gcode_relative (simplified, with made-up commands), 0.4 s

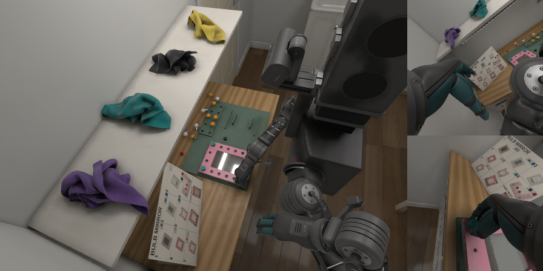R 252 69 56, -1 1 -100, 51 86 0, 17, tips 13 31 124, 24 63 126, 6 62 125, -10 42 56. L 72 374 574, 0 0 -100, -100 0 0, 96, tips 15 12 123, 21 -106 124, 4 -106 125, -13 -107 122. Base. Camera 159 537 1250, 28 -47 -84, -93 -36 -11

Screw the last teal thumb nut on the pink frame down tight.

T1 G91 G1 X0.5 Y-0.3 Z-0.2 A-0.4 B0.6 C-47.8 S2.4
T1 M100 (thumb) 1.2 1.1 0.6
T1 M100 (ring) 0.0 1.0 0.1
